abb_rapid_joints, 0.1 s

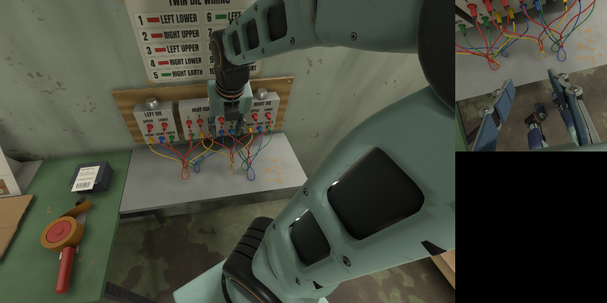R joints -24 -14 -38 130 -14 45 15, 382 -126 342, 28 -10 -95, -36 -93 -1, 60. Torso joints 414. Camera -12 96 748, 58 -34 -74, -50 -87 0
MoveAbsJ [-23.6,-14.0,-37.8,129.7,-14.2,44.6,15.0], vmax, fine, tool0;
g_MoveTo 59.9;
Set_torso [413.7];

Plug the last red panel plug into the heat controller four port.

MoveAbsJ [-24.4,-14.8,-37.8,130.1,-15.1,45.5,16.2], vmax, fine, tool0;
